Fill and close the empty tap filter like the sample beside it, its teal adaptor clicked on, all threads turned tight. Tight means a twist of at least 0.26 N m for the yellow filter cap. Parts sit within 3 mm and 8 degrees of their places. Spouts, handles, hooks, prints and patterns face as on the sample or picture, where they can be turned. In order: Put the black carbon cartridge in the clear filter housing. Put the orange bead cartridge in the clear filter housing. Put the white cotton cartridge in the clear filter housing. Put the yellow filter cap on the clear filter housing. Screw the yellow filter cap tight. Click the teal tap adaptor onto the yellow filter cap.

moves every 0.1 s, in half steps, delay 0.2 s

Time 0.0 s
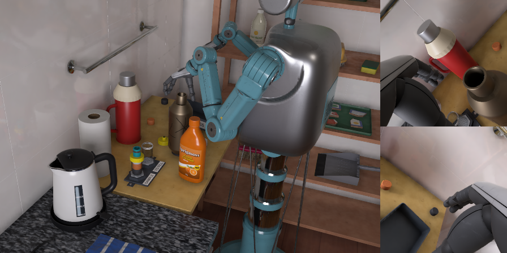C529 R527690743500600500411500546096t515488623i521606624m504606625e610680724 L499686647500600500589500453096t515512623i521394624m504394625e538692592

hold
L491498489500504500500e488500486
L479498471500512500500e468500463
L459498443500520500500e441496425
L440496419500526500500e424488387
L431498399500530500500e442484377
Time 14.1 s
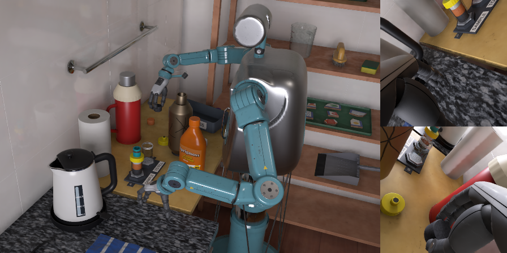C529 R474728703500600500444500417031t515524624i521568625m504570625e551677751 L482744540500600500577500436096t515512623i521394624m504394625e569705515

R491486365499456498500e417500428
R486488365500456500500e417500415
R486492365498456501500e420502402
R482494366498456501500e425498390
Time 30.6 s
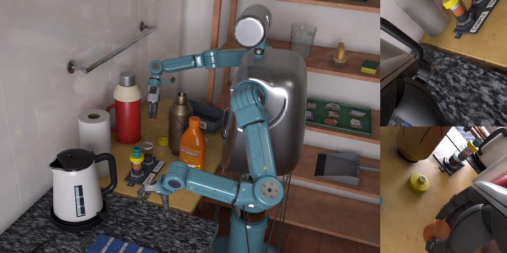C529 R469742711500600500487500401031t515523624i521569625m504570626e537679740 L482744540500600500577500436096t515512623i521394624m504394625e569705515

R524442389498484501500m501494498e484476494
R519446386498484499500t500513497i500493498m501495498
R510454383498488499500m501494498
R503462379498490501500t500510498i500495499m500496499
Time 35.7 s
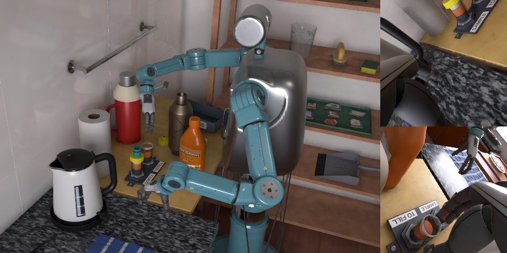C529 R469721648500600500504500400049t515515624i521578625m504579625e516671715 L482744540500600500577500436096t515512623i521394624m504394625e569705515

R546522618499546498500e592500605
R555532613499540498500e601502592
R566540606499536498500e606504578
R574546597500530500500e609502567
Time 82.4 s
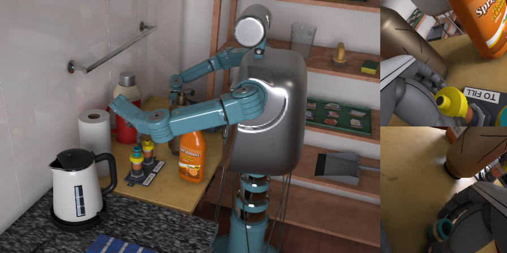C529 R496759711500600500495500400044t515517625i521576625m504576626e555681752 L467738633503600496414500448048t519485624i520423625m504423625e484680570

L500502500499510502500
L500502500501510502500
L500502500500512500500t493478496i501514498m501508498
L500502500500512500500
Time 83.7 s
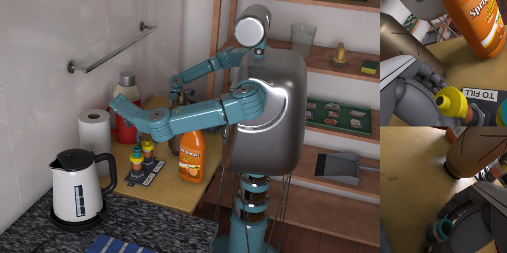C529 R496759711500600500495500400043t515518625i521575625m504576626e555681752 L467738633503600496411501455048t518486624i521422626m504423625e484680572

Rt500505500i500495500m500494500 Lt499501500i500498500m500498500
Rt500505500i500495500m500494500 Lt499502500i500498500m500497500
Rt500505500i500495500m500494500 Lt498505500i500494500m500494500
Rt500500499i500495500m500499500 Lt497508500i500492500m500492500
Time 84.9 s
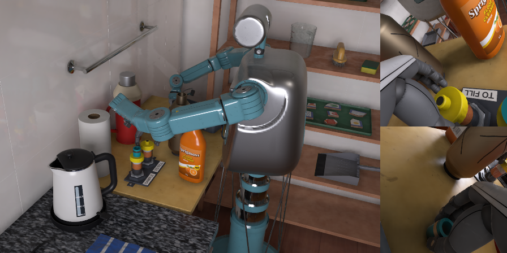C529 R496759711500600500495500400023t516527624i522564625m504565626e555681752 L467738633503600496410501456067t516495625i521412626m503412625e484680573

R466426439 L518458460500488500500
R457420421 L527460440500482500500
R452422412500502500500e443474475 L533466426500478500500
R450424406e434472467 L535472417500476500500
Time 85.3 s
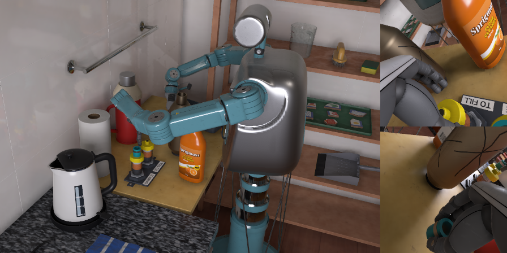C529 R490745702500600500495500400023t516527624i522564625m504565626e552677751 L470730627502600496414500450067t515495625i521412626m504412625e484678564

R453428401e432474459 L533478413499474498500
R456434398500496500500e432478451 L528482411501472498500
R461438395498492501500e431478441 L524484408501474498500e552476398
R467450387498484501500e430482429 L522486408499480498500
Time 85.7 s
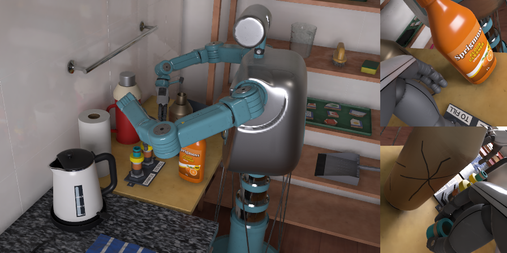C529 R481731684500600500494500400023t516527624i522564625m504565626e539672745 L476725612502600496423499437067t515495625i521412626m504412625e489676541

R475462382500478500500e430486416 L520488411499488498500
R479478383500474500500t501518495i499490497m501492497e433494405 L517490422
R478490388498472501500t501520494i499488496e442498398 L513492436500498500500
R480500402498474501500t502523493i499487496m500491497 L510496455
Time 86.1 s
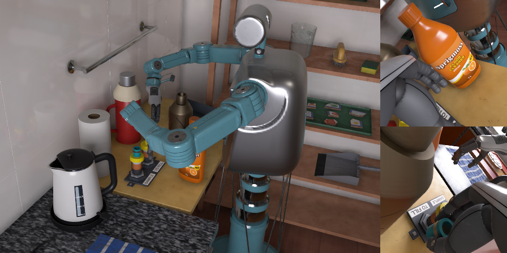C529 R473720657501600500507500400023t516527624i522564625m504565626e524668730 L482721591504600497434500425067t515495625i521412626m504412625e500672521

R480508416501476502500t502524492i499486495 L508496471500498500500
R482518438501480502500m500490496 L504498486
R488526460500486500500 L501500496
R494528481
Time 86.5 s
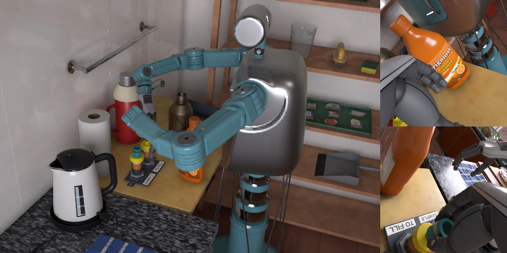C529 R469720638500600500526500403022t516527624i521564625m504565626e513668708 L484720582503600497435500424067t515495625i521412626m504412625e507669513

R496524495499498502500t501520494i499489496m501491496
R498514501t501516496i499491497m501492497
R501506502500500500500
hold
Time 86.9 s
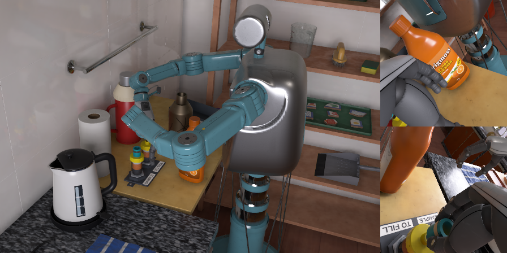C529 R468725634500600500530500405022t516527624i521564625m504565625e512671700 L484720582504600497434500424067t515495625i521412626m504412625e508668513

R500500500m501493497
hold
R500502500
R499508498
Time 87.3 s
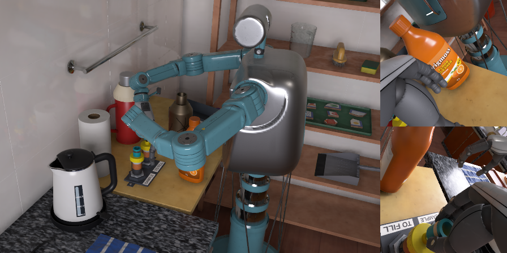C529 R468726634500600500530500405023t516526624i521564625m504565625e512671700 L484720582504600497434500424067t515495625i521412626m504412625e508668513

R499514498
R500514500
R500514500
R500514500
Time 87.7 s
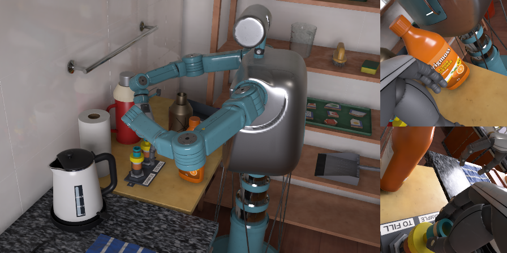C529 R468728634500600500530500405023t516526624i521564625m505565625e512672699 L484720582504600497434500424067t515495625i521412626m504412625e508668513

R502516499
R502516501
R502514501
R502512501t501520494i499490497
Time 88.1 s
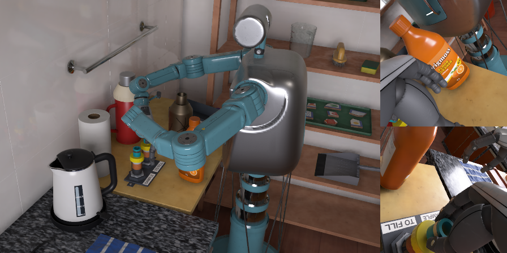C529 R468731634500600500530500405023t516526624i521564625m505565625e512674699 L484720582504600497434500424067t515495625i521412626m504412625e508668513

R502512501t501522493i499489497m500492498
Rt502525492i499487496
Rm500491497
Rt501524492
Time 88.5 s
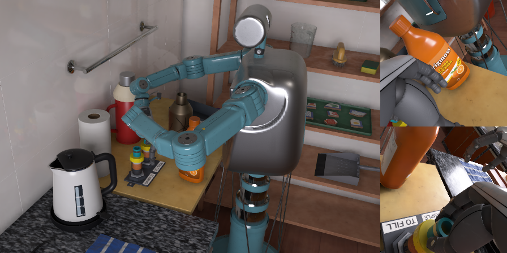C529 R468732634500600500530500405023t516527624i521563625m505565625e513675699 L484720582503600497434500424067t515495625i521412626m504412625e508668513

hold
Rt501518495i500491497m500493498
R500506500t500506499i500497499m500498499
R498502501t500499500i500501500m500501500
R498498501t500499500i500501500
R498496501t500499500i500502500m500502500
Rt500498500i500502500m500503500
R499496498t500495500i500506500m500506500
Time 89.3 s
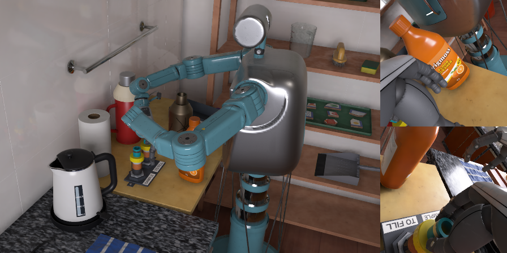C529 R468732634500600500530500405025t516525624i521565625m504566625e513675699 L484720582504600497434500424067t515495625i521412626m504412625e508668513

R499486498t500495500i500507500m500506500
R500476500t500497500e497480505
R501468502
R500464500
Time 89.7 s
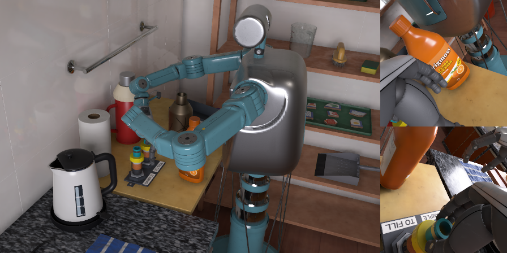C529 R468730634500600500530500405035t515521625i521570625m504571625e512674699 L484720582504600497434500424067t515495625i521412626m504412625e508668513

R500470500
R500480500
R500490500
R500496500
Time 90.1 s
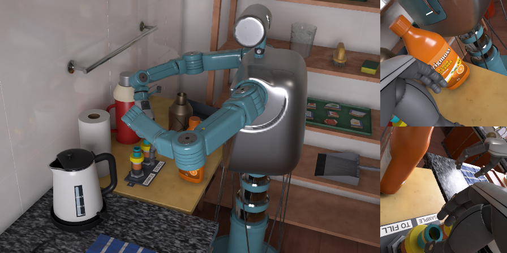C529 R468724634500600500530500405038t515520624i521573625m504573625e512670700 L484720582504600497435500424067t515495625i521412626m504412625e508668513

hold
hold
Rt500507500i500495500m501495500
R501502502t500513500i500490500m501489500
Rt500513500i500489500m500488500
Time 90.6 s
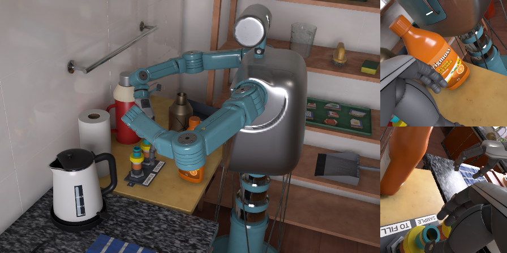C529 R468722634500600500530500405038t515520624i521573625m504573625e512669700 L484720582504600497434500424067t515495625i521412626m504412625e508668513

R501502502t500510500i500489500m500489500
R501502502t500505498i500497499m500499499
Rt500501500i500499500m500499500
R501502502t500501500i500499500m500499500
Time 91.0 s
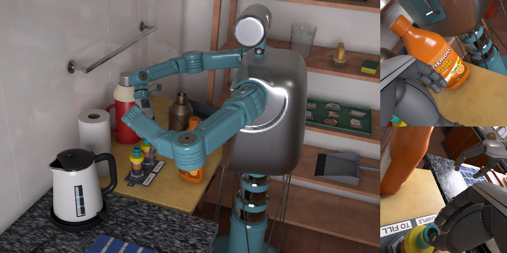C529 R468722634500600500530500405011t515534625i521560625m504560625e512669700 L484720582504600497434500424067t515495625i521412626m504412625e508668513

R501504502t500509497i499493498m500495499
R500506500t500501500i500499500m500499500
R500510500t500502500i500499500
R500510500t501507498i500496499m500498499
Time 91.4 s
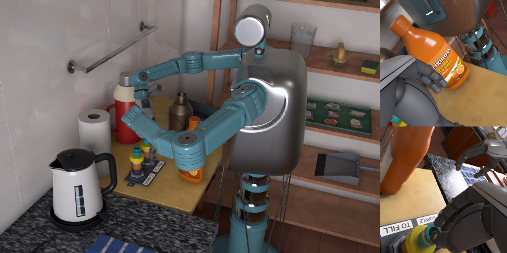C529 R468723634500600500530500405003t516539623i521557624m504558624e512670701 L484720582504600497434500424067t515495625i521412626m504412625e508668513

R498508501t500498500i500501500m500501500
R498506499t500505498i500497499m500497499
R498508501t501510496i500494498m500496499
R498514501t501514495i499491497m500495499 L500500500
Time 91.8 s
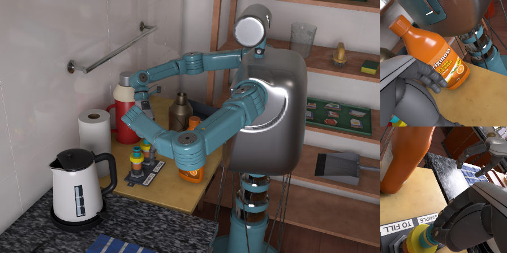C529 R468725634500600500530500405002t516540623i521556624m504558624e512671700 L484720582503600497434500424067t515495625i521412626m504412625e508668513

R501518502
R501522504t501502500i500498500m500501501
R501522504t500490503i501504502m500505503
R502526506t500490503i501505502m500506503
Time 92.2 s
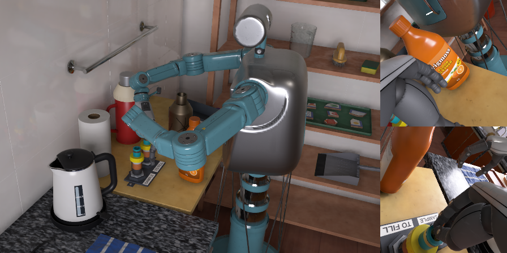C529 R468726634500600499530499405000t515545621i520554624m504553623e512671700 L484720582503600497434500424067t515495625i521412626m504412625e508668513

R502530508m500506503
Ri501507503m500507503
Rm500508504
Rt500494502i501509504m500509504
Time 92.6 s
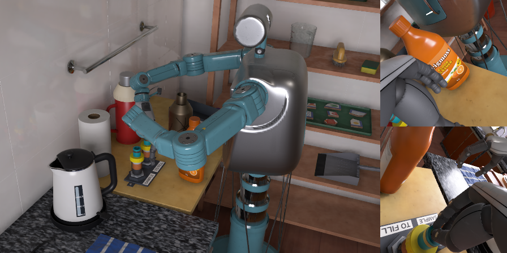C529 R468726633500600498530498405000t515540623i521553623m504554623e512672700 L484720582503600497434500424067t515495625i521412626m504412625e508668513

Ri501510504m499509504
Rt501493502i501511504m499509504
R500526508t501486502i501518503m499515504
R498516509t501478501i500527502m500521503
R498504507t501469501i500532501m500527502
R497492505t501467500i500528499m500527500
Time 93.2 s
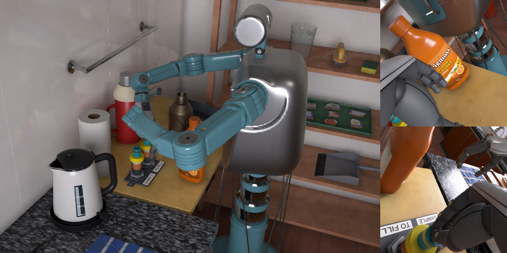C529 R468726633500600498530498405002t515539623i521553624m504558624e512672700 L484720582503600497434500424067t515495625i521412626m504412625e508668513

R499468502t501476499i500503499m500504499
R506434498t500497500i500492500m500493499e496462516
R522418498t499510501m500490500e498452530
R537418498t499513501i500494500
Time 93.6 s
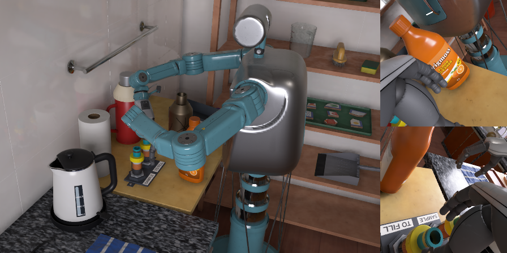C529 R468724634500600500530500405060t516510624i521585625m504585626e512670700 L484720582504600497434500424067t515495625i521412626m504412625e508668513

R543428498m500497500
R541440499t500505500
R535454498
R525468499
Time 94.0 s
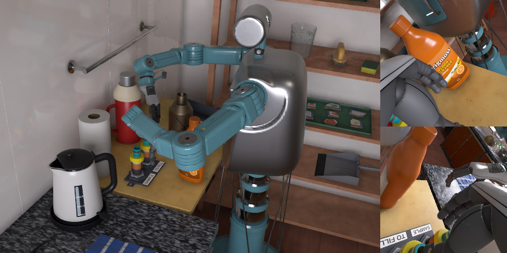C529 R473708634500600500530500405044t515516625i521575625m504575626e512661707 L484720582504600497434500424067t515495625i521412626m504412625e508668513

R514480498
hold
hold
hold
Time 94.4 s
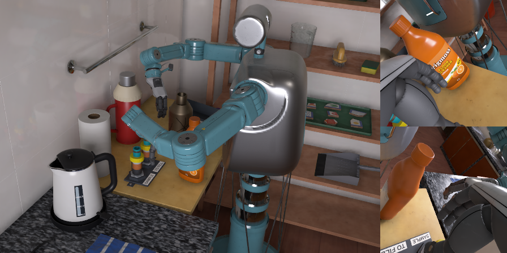C529 R480698634500600500530500405040t515519625i521575625m504574626e513658711 L484720582504600497435500424067t515495625i521412626m504412625e508668513

hold
hold
hold
hold
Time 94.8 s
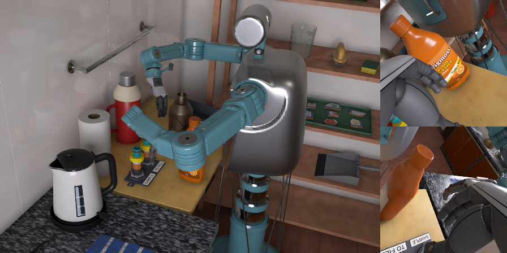C529 R480698634500600500530500405040t515519625i521575625m504574626e513658711 L484720582504600497434500424067t515495625i521412626m504412625e508668513

hold
hold
hold
hold
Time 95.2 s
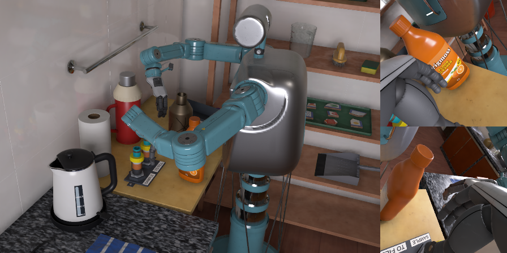C529 R480698633500600500530500405040t515519625i521575625m504574626e513658711 L484720582504600497434500424067t515495625i521412626m504412625e508668513

done
